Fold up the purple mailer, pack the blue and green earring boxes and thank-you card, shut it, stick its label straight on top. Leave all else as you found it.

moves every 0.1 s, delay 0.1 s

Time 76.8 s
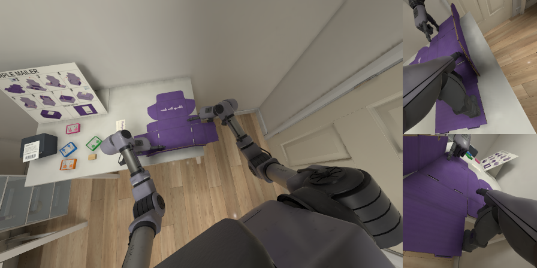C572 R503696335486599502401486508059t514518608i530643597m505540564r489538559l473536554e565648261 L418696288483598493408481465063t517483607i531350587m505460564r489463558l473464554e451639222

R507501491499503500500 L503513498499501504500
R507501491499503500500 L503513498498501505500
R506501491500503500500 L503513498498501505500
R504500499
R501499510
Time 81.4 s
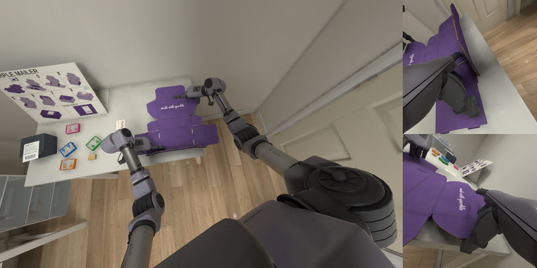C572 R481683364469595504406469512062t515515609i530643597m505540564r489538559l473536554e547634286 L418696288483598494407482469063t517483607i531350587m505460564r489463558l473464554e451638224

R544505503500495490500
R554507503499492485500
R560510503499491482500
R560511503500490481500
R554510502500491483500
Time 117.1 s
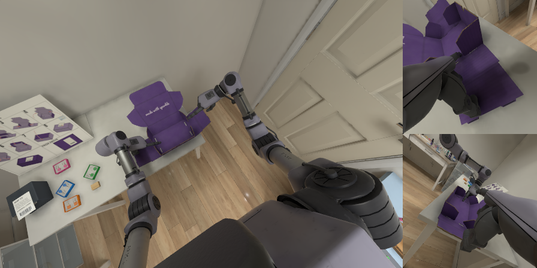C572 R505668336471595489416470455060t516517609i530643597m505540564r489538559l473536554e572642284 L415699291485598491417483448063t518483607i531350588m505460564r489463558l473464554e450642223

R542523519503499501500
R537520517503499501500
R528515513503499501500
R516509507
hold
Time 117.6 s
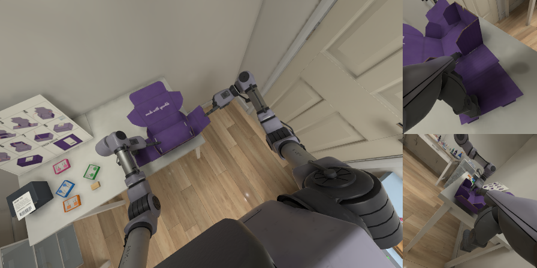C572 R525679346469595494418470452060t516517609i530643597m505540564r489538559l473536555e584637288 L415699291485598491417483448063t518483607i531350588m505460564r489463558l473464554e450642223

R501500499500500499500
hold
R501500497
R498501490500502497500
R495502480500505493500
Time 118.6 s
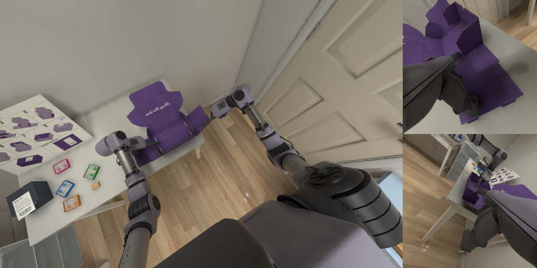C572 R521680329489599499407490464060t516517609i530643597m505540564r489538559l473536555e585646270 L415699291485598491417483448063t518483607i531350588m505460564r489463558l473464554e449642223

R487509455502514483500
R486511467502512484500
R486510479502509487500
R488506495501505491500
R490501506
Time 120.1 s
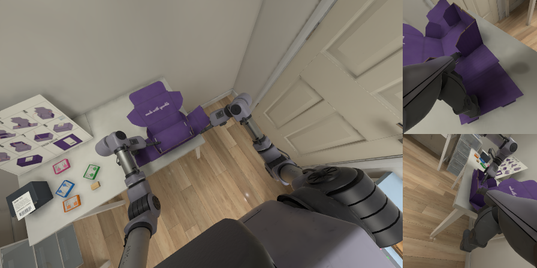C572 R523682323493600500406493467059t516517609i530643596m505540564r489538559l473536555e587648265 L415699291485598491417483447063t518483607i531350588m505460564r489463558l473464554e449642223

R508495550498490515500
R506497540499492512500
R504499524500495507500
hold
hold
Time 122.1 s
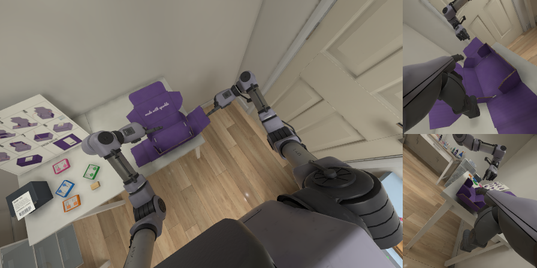C572 R526679346470595495418471451059t516517609i530643596m505540564r489538559l473536555e585637288 L430666302502598522417514446060t516483608i530357597m505460564r489463558l473464554e454644221

hold
hold
L500501501
hold
L500501501
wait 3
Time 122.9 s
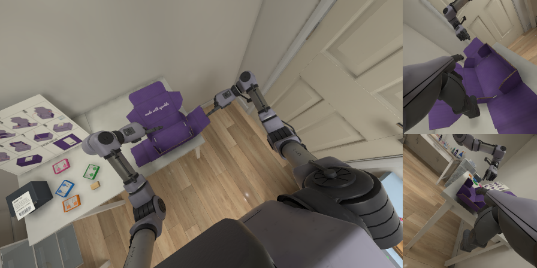C572 R526679346470595495418471451059t516517609i530643596m505540564r489538559l473536555e585637288 L430666303502597522417514446060t516483608i530357597m505460564r489463558l473464554e454644221

Lt500500501i500501501
Lt500504508i499509510m500501512r500500501
Lt499514514i498518516m500490540r500499503l500500501
Lt499524513i496532523m500459556r500499504l500500503
Lt500523506i497524515m500436543r500498506l500499504
Li498517509m500445518l500499504
Lt500506499i499508504m500472502
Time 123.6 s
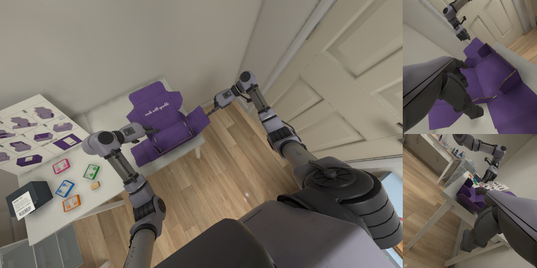C572 R526679346470595495418471451059t516517609i530643596m505540564r489538559l473536555e585637288 L430666303502597522417514446087t515506624i527386621m505423623r489461563l473463557e454644221

Lm500491500
Lm500497500
Ri500500501
Rt500498504i499495507m500499505
Rt500490512i498483517m500501526r500500501
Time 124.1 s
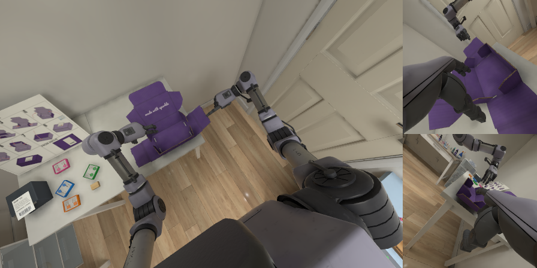C572 R526679346470595495418471451060t516517609i530643597m505540564r489538559l473536555e585637288 L430666303502597522417514446096t515512623i526394624m505394625r489460566l473463559e454644221

Rt500479515i497473522m500530554r500501504l500500502
Rt500475509i497474518m500553552r500501505l500501503
Ri498480511m500562530r500501504l500501504
Rt500492499i499488505m500536506r500502504
Rt500497499m500518499
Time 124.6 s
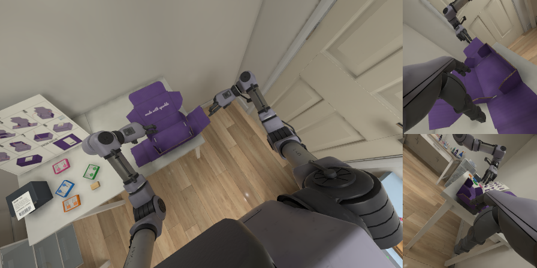C572 R526679346470595495418471451096t515490624i526609623m505596626r489539564l473537558e585637288 L430666303502597522417514446096t515512623i526394624m505394625r489460566l473463559e454644221

hold
Rm500504500
hold
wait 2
R498499499t500508501i499492501m500496500 L499501502499500499500t500491501i499507501m500503500
R497499498t500512501i499488501m500492500 L497502504498501497500t500488501i499511501m500507500
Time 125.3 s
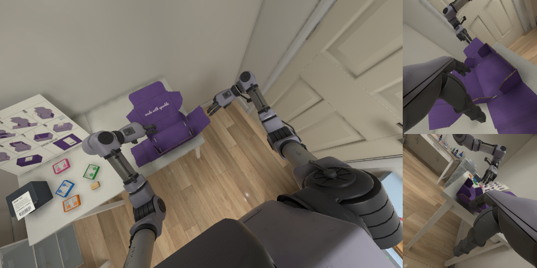C572 R526679346470595495418471451096t515488623i526605624m505606625r489540566l473537559e585637288 L430666303502597522417514446096t515512623i526395624m505394625r489460566l473463559e454644221

R496499498t500513501i499488501m500490500 L496503506498501497500t500487501i499512501m500510500
R496499498t500512500i499490500m500489500 L496503505499501497500t500489500i499510500m500511500
R496499497t500511500i499490500m500490500 L497503505499500497500t500489500i499510500m500510500
R496499497t500511500i499489500m500489500 L497503505499500496500t500489500i499510500m500510500
R496498497t500511500i499489500m500489500 L497504505498501496500t500489500i499511500m500510500
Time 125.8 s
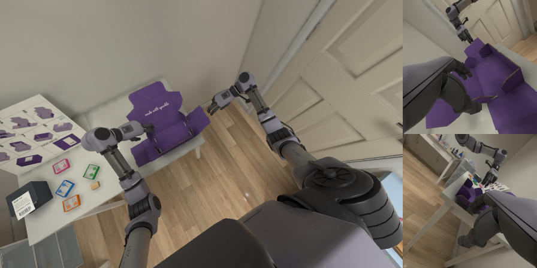C572 R524679345470595495418471451065t515508624i524585625m505590625r489540566l473537559e584637287 L429668305508598519417517447065t515492624i524414625m505409625r489460566l473463559e450642223

R496498498t500511500i499489500m500489500 L497503505498501497500t500489500i499511500m500511500
R496499498t500510500i499490500m500490500 L496504505499501497500t500490500i499511500m500511500
R496499498t500509500i499490500m500490500 L497506505499500497500t500497500i500505500m500511500
R496499497t500508500i500495500m500489500 L497507504499500497500t500498500i500504500m500505500
R496498497t500502500i500496500m500495500 L498507504499500497500t500498500m500505500
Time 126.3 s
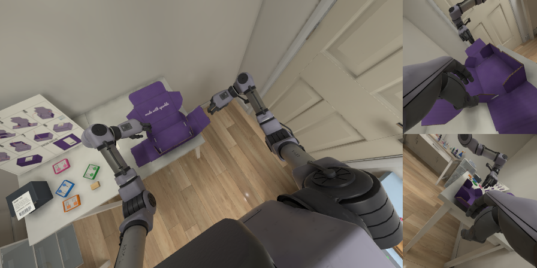C572 R522678344470595495418471451032t515524624i522569625m505573625r489540566l473537559e583638286 L427670308514598516418521447037t515479624i523428625m505426625r489460566l473463559e446639226

R496498498t500503500m500495500 L497506504499501498500t500501500i500501500m500501500
R496498498t500503499i500497499m500498499 L497506504498501498500t500491499i500506499m500506499r500500499l500500499
R496498498t501517495i499491497m500492497r500500498l500501498 L497507505498500497500t499500500i500501500m500501500r500500501l500499500
R496499497t500499500i500501500m500500501r500499500l500500501 L497508504499500497500t500496499i500502499m500503499r500500501
R496499497t501508498i500497499m500496499r500500499l500500499 L498512502t500502500i500497500m500499500l500500501
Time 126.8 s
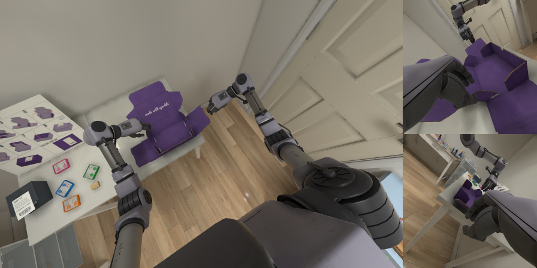C572 R520677342470595495418471451012t516535622i522561623m505564623r489540565l473538558e582639286 L426674310519597513418524447029t515475624i522432625m505431625r489460566l473462559e443636229

R496499497t499492503i500504502m500502502r500500501l500500501 L499516501
R497499498t499495502 L500516500t500502501
R497499498m500502501 L500512500
R497499499i500501500 L500507500
Rt500499500
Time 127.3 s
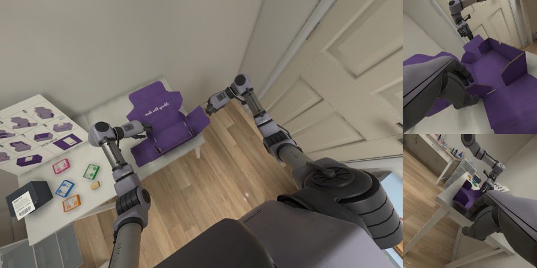C572 R518677341470595495418471451022t515529625i522565626m505565625r489540566l473538559e581640285 L426681310520597513418524448031t515476624i523430625m505430625r489460566l473462560e441635230

hold
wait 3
L500499500
R499499501
hold
hold
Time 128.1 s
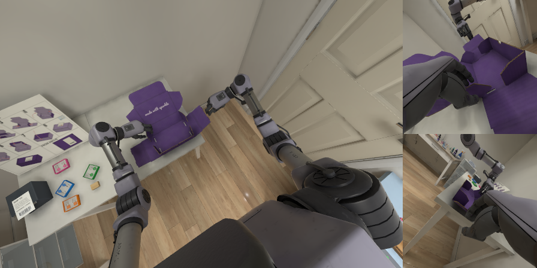C572 R517676341470595495418471451023t515528625i522566625m505565625r489540566l473538559e581640285 L426681310520597513418524448031t515476624i523430625m505430625r489460566l473462560e442635230

hold
L501500500t500498500m500501500
Lt500494500i500504500m500504500
L502500501
Lt500495500i500504500m500504500
L501500501t500496500i500504500m500504500
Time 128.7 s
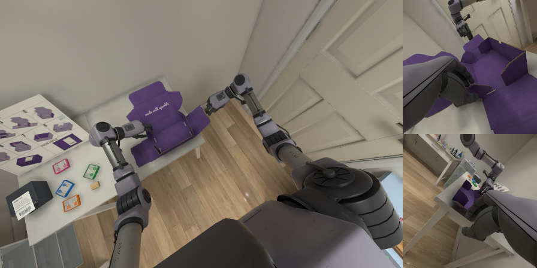C572 R517676341470595495418471451023t515528625i522566625m505565625r489540566l473538559e581640285 L427681310520597513418524448023t515471624i522433625m505434625r489460566l473462560e442635230

L501500500t500496500i500504500m500504500
L501499501t500496500i500504500m500504500
L502500501t500495500i500504500m500504500
Lt500495500i500504500m500504500
L502500500t500495500i500504500m500504500
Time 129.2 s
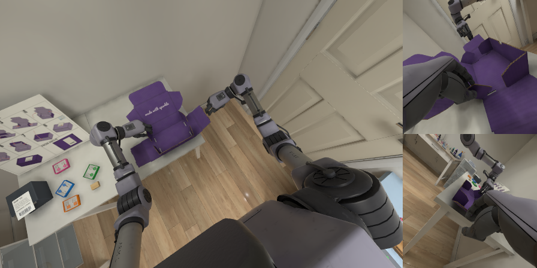C572 R517676341470595495418471451023t515528625i522566625m505565625r489540566l473538559e581640285 L427681311520597513418524448010t515465625i522439625m505440625r489460566l473462560e442635230

Lt500495500i500504500m500504500
L501500501t500495500i500504500m500504500
L501500501t500498499i500504500m500505500
Lt500500499i500505500m500499500
Lt500497499i500502500m500501499
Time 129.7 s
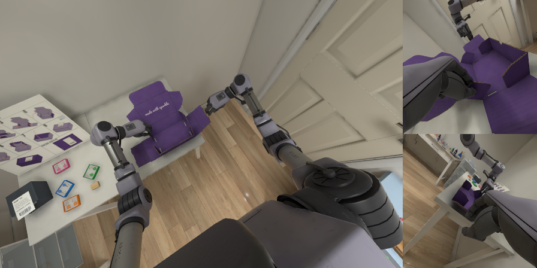C572 R517676341470595495418471451023t515528625i522566625m505565625r489540566l473538559e581640285 L428680311520597513418524448001t515461625i521445625m505445626r489460566l473462560e443635230

Lt502483495i500505498m500506497r500500498l500500498
R498502499 Lt504471488i499511495m500513494r500500497
R491512494499500502500 Lt505465482i499516492m500517491r500500497l500500497
R482518488497500503500 Li499517491m500518490r500500497
R477503485497500505500 Li499518491r500500497l500500498
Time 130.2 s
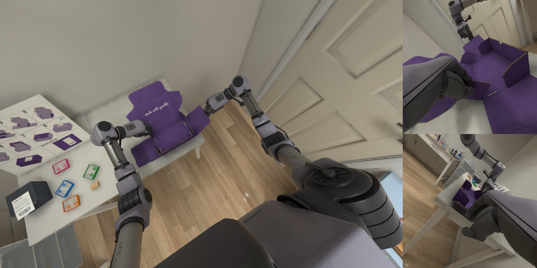C572 R515679340468594493418469452022t515528625i522565625m505565625r489540566l473538559e580640284 L428681311520597513418524448000t515457624i521445626m505446625r489460563l473462557e443635230

R475483485497500506500m500504501 Li498520490m500515491r500500497l500500498
R472476484497500505500i500504501 Li498521490m500514492r500500497l500500498
R467479480497500504500m500508503 L503501499501501500500
R466487479497500504500i500505501m500509504 L506501494507501503500r500499497l500499498
R468494480497500504500 L509502490514501507500
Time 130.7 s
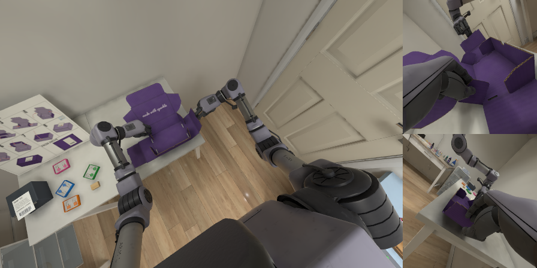C572 R500671331459591489422459453022t515528625i522566625m505564624r489540566l473538559e574644280 L427681311518597514418523448000t515457624i521444626m505447625r489460559l473462554e443636230

R471500481498500503500i500499500m500504502 L511504487518500509500
R472503482498501502500 L510505487519500510500t504468483m500515491r500499499l500499498
R476506485m500499500 L509506487519501510500
R481508489500500500500m500499499 L508507488519501510500
R487509492502500497500m500498499 L507508489518500510500r500498499l500499499
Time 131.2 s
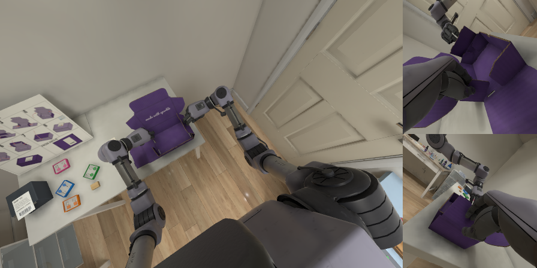C572 R486671323456588486423454455025t515528625i522566626m505569627r489540566l473538559e562647273 L431682305502590544413523456000t515457624i521444625m505446625r488458556l472461551e453647213

R491508495504500495500 L506509490517500510500
R494507496505500492500m500498499 L504507493511500507500
R496507498505500490500 L502504497
R498510499506500489500i500502500
R500515499507500489500i500502500m500499500
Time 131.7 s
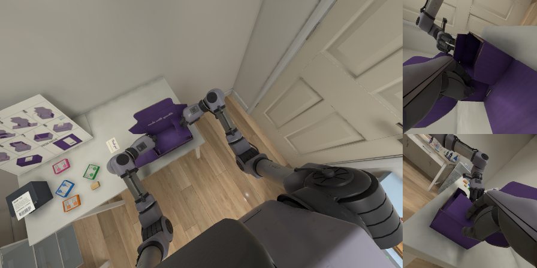C572 R483675321466594492419467452023t515528625i522565625m505567625r489540566l473538559e553648269 L432684303491579561411521460000t515457624i521444625m505446625r488457555l472460551e461652201

R500517499507500489500
R500518499506500489500
R500519499506500489500i500498500
R500519498505500490500
R501519498505500491500i500498500 Lt505469484m500517490
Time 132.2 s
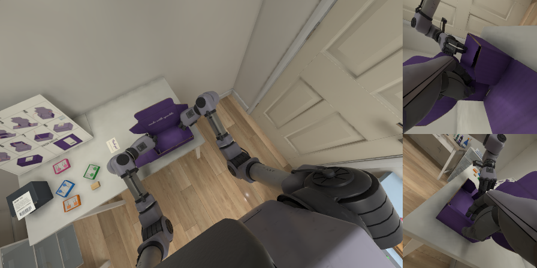C572 R482682321483599503415487450025t515528625i522568625m505568625r489540566l473538559e543648264 L432685303491579561411521460000t515457624i521445625m505446625r488457555l472460551e461652201

R502516499504500492500
R502511500503500495500i500496500m500497500
hold
hold
Ri500497499
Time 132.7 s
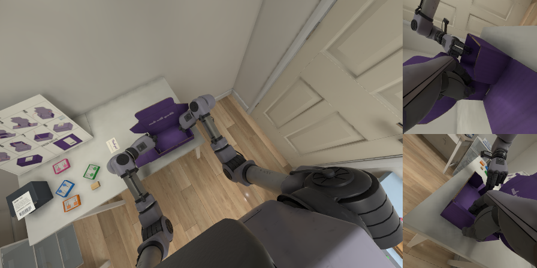C572 R482687321491599507414496449024t515528625i522567626m505566626r489540566l473538559e538647260 L433684303492579561411521460000t515457624i521445625m505445625r488457555l472460551e461652201

R502501500500500499500t500502500i500496499
R502502500t500505500i500497500
R502502501501501499500t500505500i500499500
R503503501t500505500m500499500
R503504500t500505500
